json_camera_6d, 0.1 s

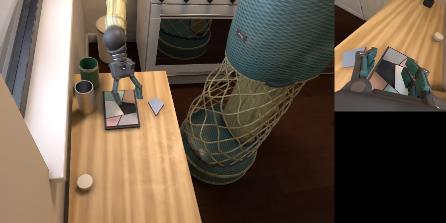R -151 -53 1082, 20 96 21, -90 26 -34, 74. Camera 925, 12 -60 -79
{"arm": {"position": [-0.151, -0.053, 1.082], "rotation": [0.380, 0.119, -0.917, -0.903, 0.265, -0.340], "gripper": 0.074}}

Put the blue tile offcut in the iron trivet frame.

{"arm": {"position": [-0.094, -0.063, 1.099], "rotation": [0.435, 0.031, -0.900, -0.846, 0.358, -0.396], "gripper": 0.074}}
